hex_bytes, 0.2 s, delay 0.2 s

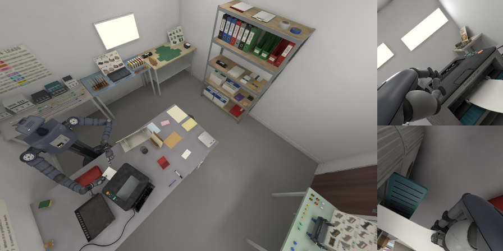R -858 1592 211, 61 2 79, -10 99 4, 0, tips 14 38 125, 21 49 125, 3 49 126, -13 47 122, -28 49 110. L -781 1473 368, 32 82 -48, -45 58 68, 0, tips 32 -78 94, 29 -110 121, 5 -40 64, -10 -37 59, -22 -37 55. Base. Camera 1700, 5 86 50, 100 -6 0

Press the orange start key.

8897F7812800800800FFF800800800800800800800800800800800800800800800800800800800800800FFF800800800800800800800800800800800800800800800800800800
